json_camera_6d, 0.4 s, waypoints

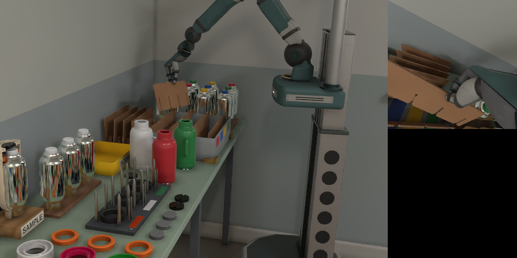R -98 -218 2338, 2 100 5, -79 -1 61, 0, tips 14 40 123, 16 52 126, 7 45 63. Base. Camera 689, 4 -96 -27
{"arm": {"position": [-0.098, -0.218, 2.338], "rotation": [-0.608, 0.055, -0.792, -0.794, -0.015, 0.608], "gripper": 0.000, "thumb": [0.014, 0.040, 0.123], "index": [0.016, 0.052, 0.126], "middle": [0.007, 0.045, 0.063]}, "base": [0.000, 0.000, 0.000]}

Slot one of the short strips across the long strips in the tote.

{"arm": {"position": [-0.029, -0.220, 2.388], "rotation": [-0.867, -0.017, -0.499, -0.494, 0.174, 0.852], "gripper": 0.000, "thumb": [0.019, 0.070, 0.108], "index": [0.023, 0.021, 0.108], "middle": [0.007, 0.045, 0.063]}, "base": [0.000, 0.000, 0.000]}
